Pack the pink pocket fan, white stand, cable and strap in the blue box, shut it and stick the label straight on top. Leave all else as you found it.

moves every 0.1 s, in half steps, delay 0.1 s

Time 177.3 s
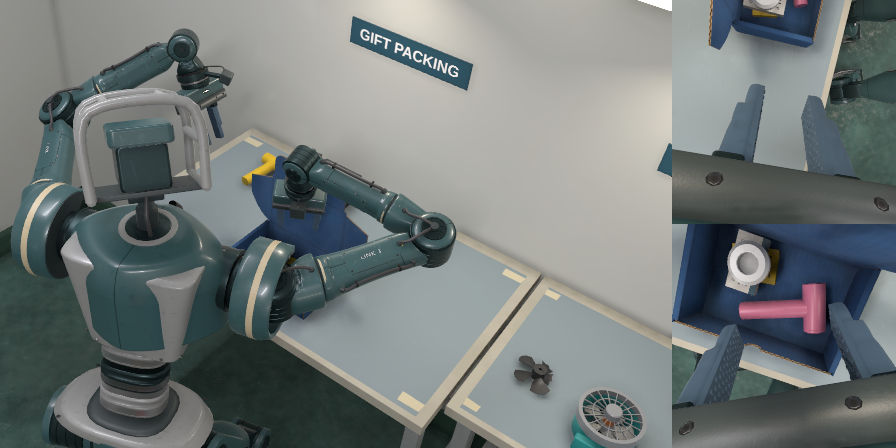C540 R506777574499596528600501499066e567736512 L452750606530593478441500419030e373736601

R575462478503462500500
R581464480503462500500
R582466483503462500500
R578466487504462501500
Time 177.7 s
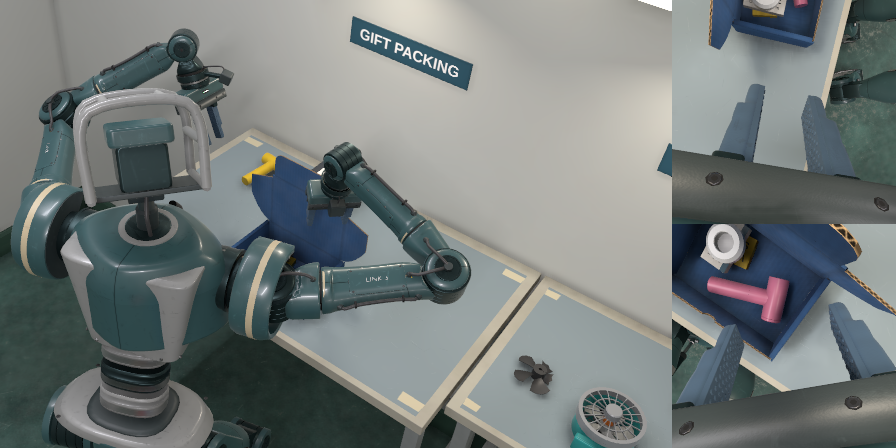C540 R522769569491595529597501526066e570741494 L452750606530593478441500419030e373736601

R575466492504462501464
R571466494503462500500
R570466496503462500500
R569464500504462501500
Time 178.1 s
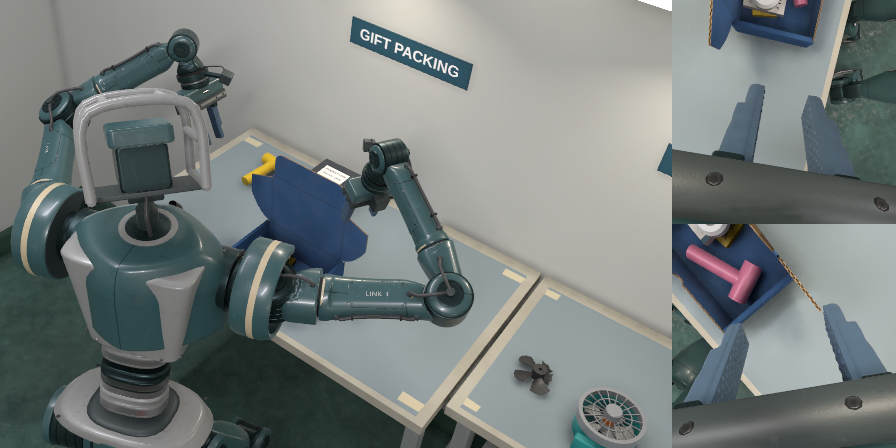C540 R538762567482594528586501552049e570743487 L452750606530593478441500419030e373736601

R566464501504462501500e499492504
R562464503504462501500e499486514
R558466505504464501500e499484522
R545474506503470500500
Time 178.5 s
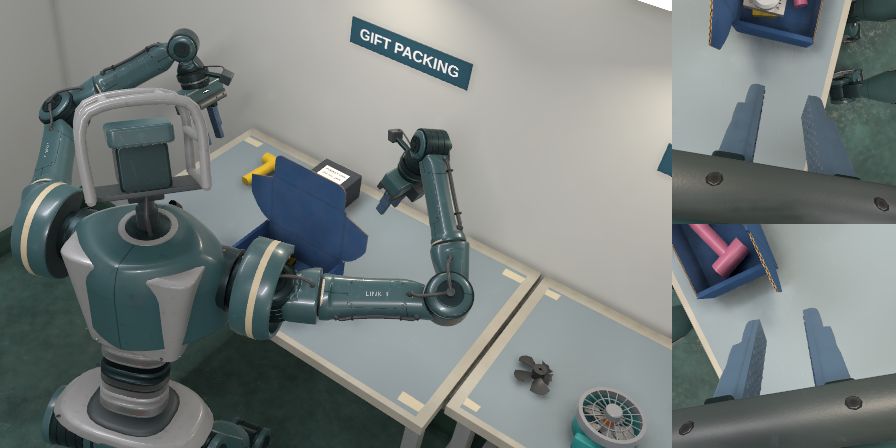C540 R552754567473593524568500573030e570740490 L452750606530593479441500419030e373736601

R529482504501480498500
R514490501
R504498501500498500500
hold
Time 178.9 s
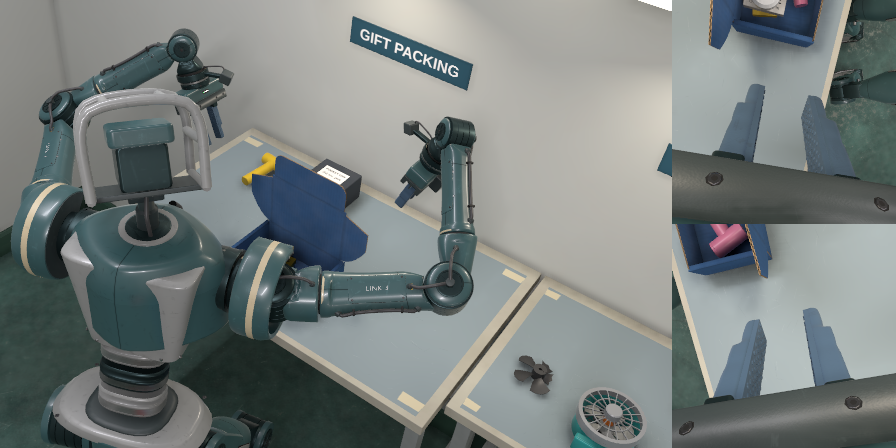C540 R557751568470593522559500581030e569739492 L452750606530593478441500419030e373736601

hold
R500500500 B499500499
B494501490
B484502475
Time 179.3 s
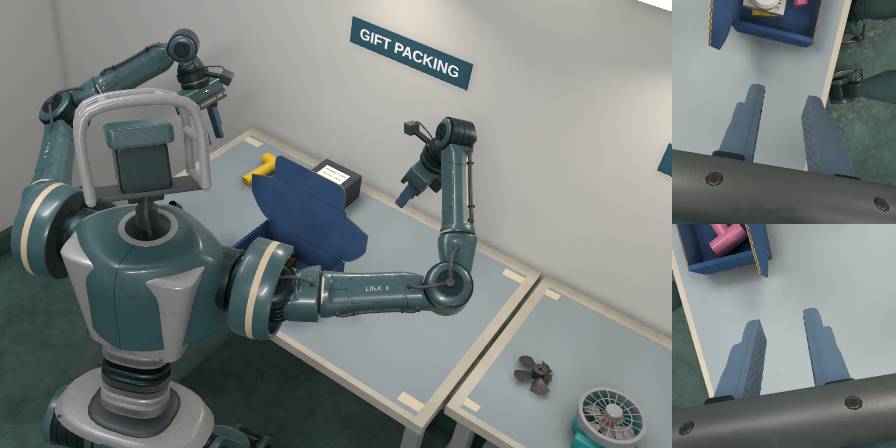C540 R557751566470593522559500580030e569739490 L453750606529593478441500420030e374736601

B473504457
B464505443
B459507435
B457507433
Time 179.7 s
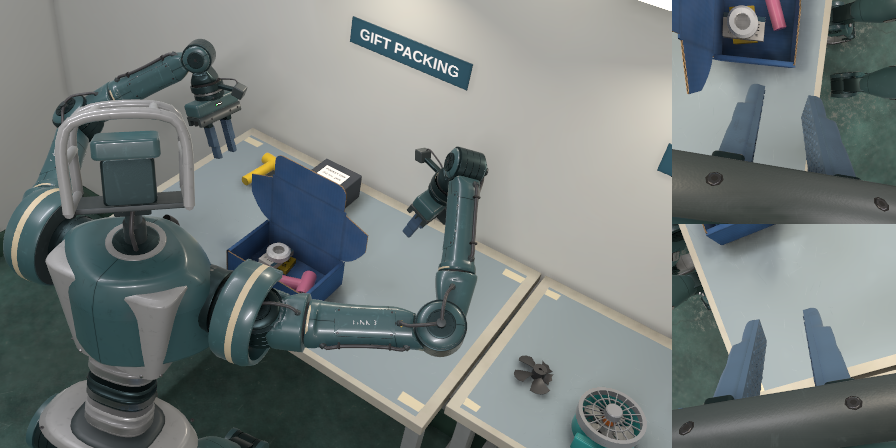C540 R561751534474593526571500570030e560739457 L463750589526593474429500430030e384736596

B459507436
B465506445
B475504459
L500502503498500499500 B486502476
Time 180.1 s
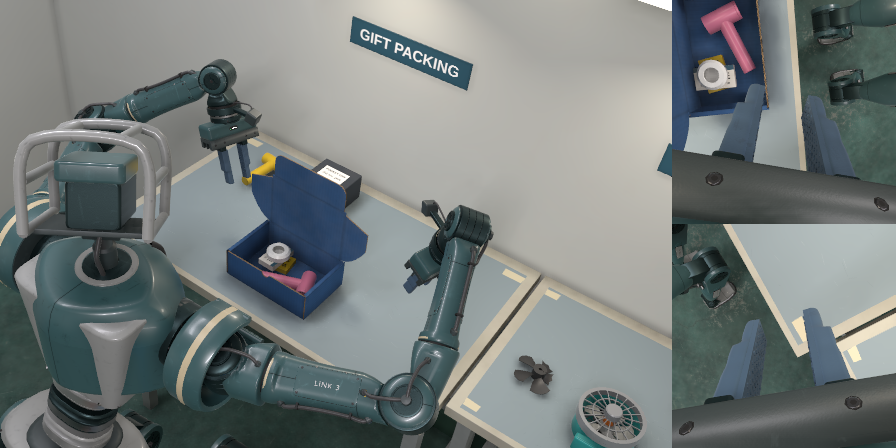C540 R557751498479593530582500558030e545739423 L471749569521593470418500442030e394736590

L502502504
hold
hold
hold
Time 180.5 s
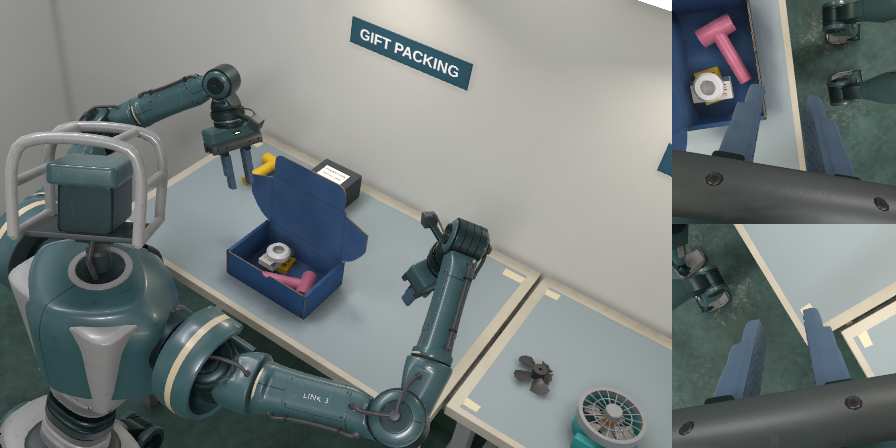C540 R557751497479593530582500557030e544739421 L471750568521593469418500443030e395736589

hold
hold
hold
R497506515500498500500 L516498509498494499470
R494512535502496501500 L538498520496488495500
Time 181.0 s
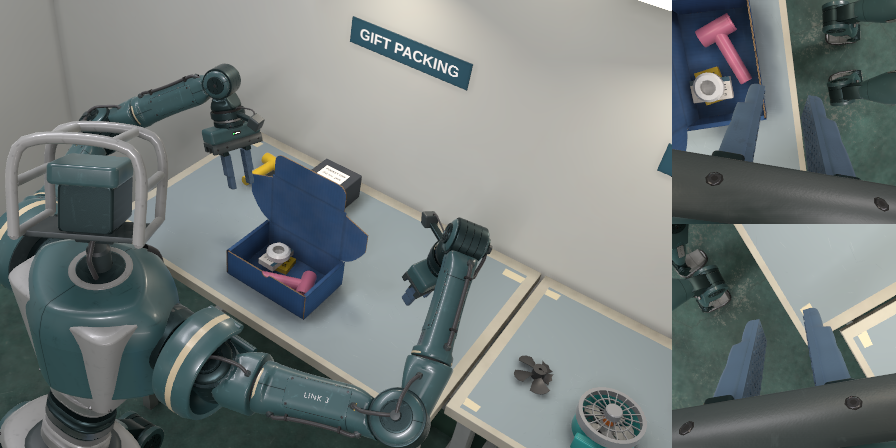C540 R557751497479593530582500557030e544739422 L472750568521593469418500443030e395736589

R489520563504494501500 L567496534494480491500
R485524585506490502500 L589494544492472487500
R483528596506488502500 L600488550491466486500
R481528598506488502500 L603486552489464485500
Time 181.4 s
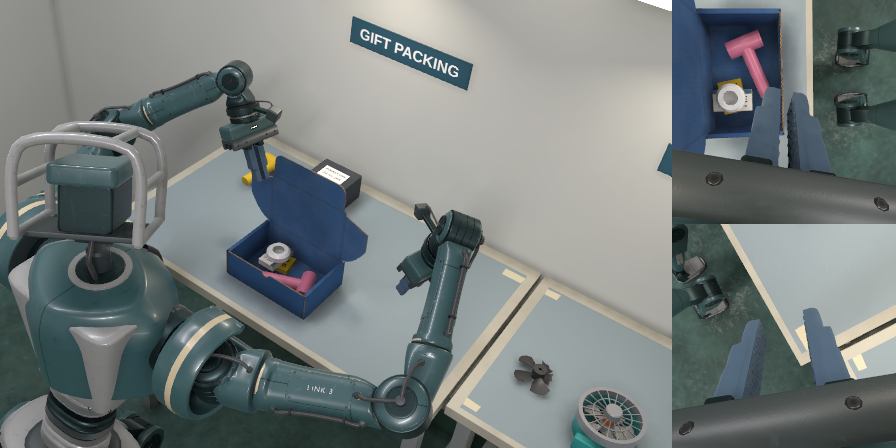C540 R555755511476592532579499562030e547738432 L487749576533589469429502430000e405736586

R484524597506488502500 L604486551491464486500
R486520598505486504500e506490581 L601488551491466486500e563478464
R486520598503484502500 L597494550489466487500
R483518599503486502500 L588500546489466487500
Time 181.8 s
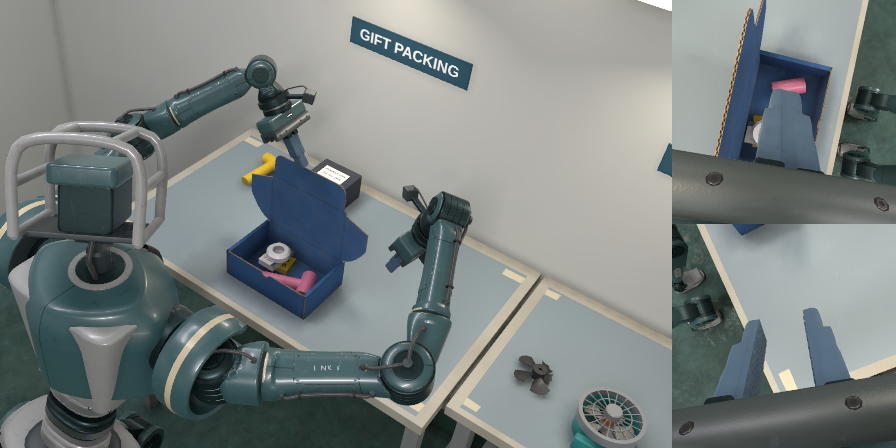C540 R552760529472590532573499568030e548737444 L506747585546584472446502416000e415733581

R481520598503486502500 L569514535493474490500
R481520598502486501500 L547524524496482492500
R481524595500486503500 L523528512498490496500
R480528592500488503500 L509526504
